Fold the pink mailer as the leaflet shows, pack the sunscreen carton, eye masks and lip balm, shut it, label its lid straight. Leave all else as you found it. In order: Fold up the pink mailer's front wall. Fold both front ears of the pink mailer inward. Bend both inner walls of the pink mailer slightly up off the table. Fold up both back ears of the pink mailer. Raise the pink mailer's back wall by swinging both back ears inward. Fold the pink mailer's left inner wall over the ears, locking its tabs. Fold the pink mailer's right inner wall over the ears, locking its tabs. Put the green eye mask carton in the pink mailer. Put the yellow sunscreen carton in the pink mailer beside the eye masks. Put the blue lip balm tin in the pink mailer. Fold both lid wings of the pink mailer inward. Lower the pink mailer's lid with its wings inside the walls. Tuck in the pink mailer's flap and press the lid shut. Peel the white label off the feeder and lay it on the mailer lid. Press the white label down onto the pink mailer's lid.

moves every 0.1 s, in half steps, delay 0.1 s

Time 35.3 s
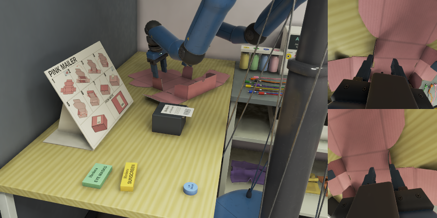C525 R533630667472596491564525572033e603573614 L501630631516597519565475572043e530578551

R475528473486500510491 L528530530511500487485
R480536478489500509500 L521536524510500489500
R483538482491500509497 L517538518509500491496
R487542487491500508500 L511542512509500492500
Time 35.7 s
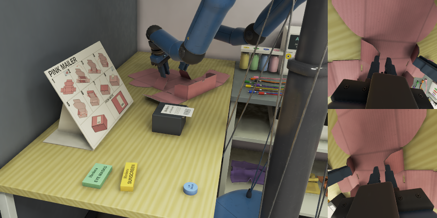C525 R528634661465592482562537569015e603573614 L507635638524593527562463569014e530578552

R487532489494500506500 L510534514508500494500
R492526491496500505500 L509530509506500496500
R497526491497500503500 L507524504503500497500
R497520495 L504518501
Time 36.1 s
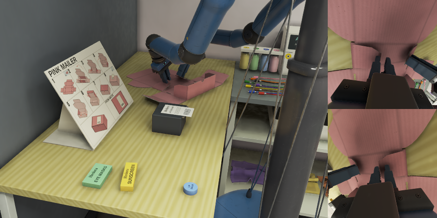C525 R525642658461589478560543567015e602572615 L509643640529590532560457567014e530578552

R497512497499500502500 L501512503
R498506499 L501506503
R500500500500500500500
R503488503503500497500 L499490497497500501500
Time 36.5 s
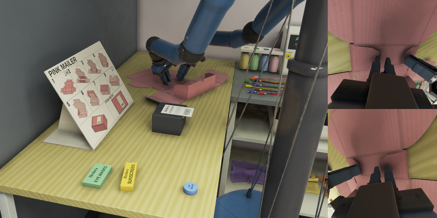C525 R525644658460589477560544567015e601572615 L509644641529590532560457567014e530578552

R506476506506500494511 L494476492494500504512
R509464509512500489500 L491462489488500511500
R515456513518500485500 L486456485482500517500
R521460524523500480500 L479462476478500520500
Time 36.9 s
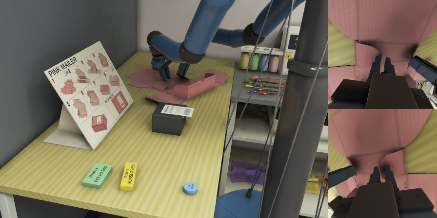C525 R527638660466593484562535570024e602573613 L508638639523594526563465570018e530578552

R527474534525500475506 L470474469473500523507
R530492548528500472500 L455488466470500526500
R528506556530500474500 L443498468470500528500
R515508537520500484500 L462502481479500518500
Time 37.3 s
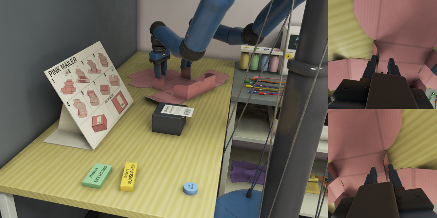C525 R533634670487599506567504574032e600573612 L498634631503600503567496574032e530575557

R504502512
L501500498
hold
hold
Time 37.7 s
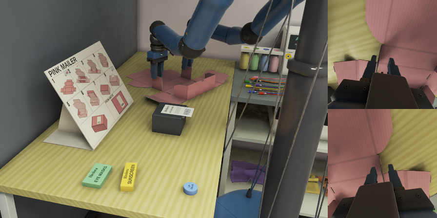C525 R534634672490599510567500574032e599572612 L496634630500600500567500574032e530575558

R500500500
L500502500500500500492
L497510497500498500500
L494520492500496500468
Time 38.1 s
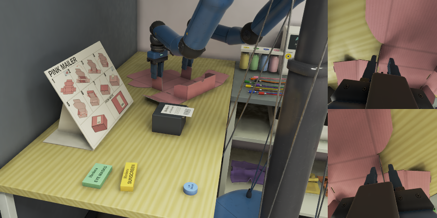C525 R534634672489599510567500574032e599572612 L496634630500600500567500575032e530575558

L494516492
hold
hold
R500500500499500497500 L502500501502500501500
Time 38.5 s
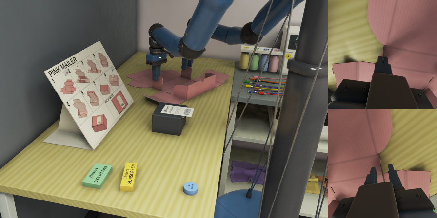C525 R534634672489599510567500574032e599572612 L495637629500600500565500576002e530575557

R497498497491498489500 L505498497508500509500
R492494493481496481500 L509494492517500518500
R499490489486498485500 L515490486529500533500
R514490484496500494492 L522488480541500547500
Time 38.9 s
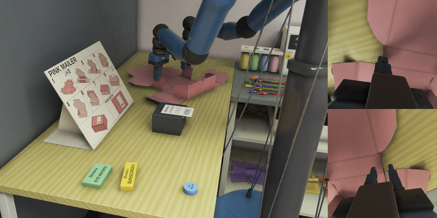C525 R533634671499600501566500576032e594567616 L496636628490599509565500576002e533579552

R524494479 L530490474547500556500
R524496479 L530494472545500553500
R518500485 L524500479537502542500
R509504491498500499476 L515504486525502527500
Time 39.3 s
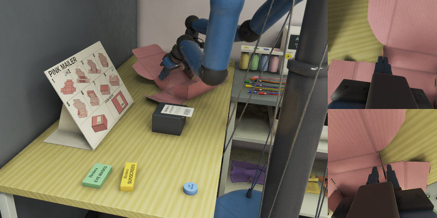C525 R538633666500600500566500575024e597570613 L502632623454580539565500576002e548589526

R503504497 L506504494512500515500
hold
hold
R500500500500500500500 L499506502501502503524
